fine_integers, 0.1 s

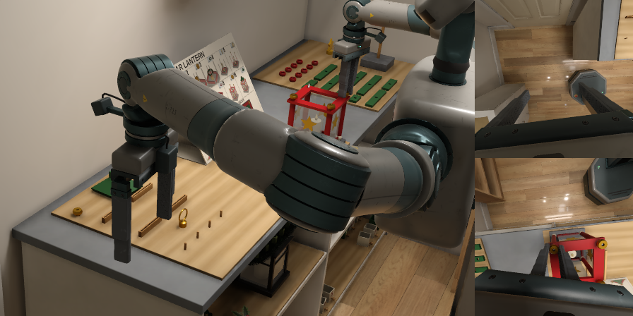R 394 -759 195, 0 0 -100, 34 94 0, 24. L 426 475 392, 0 0 -100, 0 -100 0, 128. Base. Camera -44 1377 1068, 30 -83 -47, -92 -38 8
39360,-75864,19526,-5471,-30891,25,2375,42632,47543,39193,31414,15,-27,12800,0,0,0

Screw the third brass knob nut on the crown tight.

39380,-75877,19624,-15013,-27619,46,1779,42629,47553,39174,31409,15,-11,12800,4,-3,0
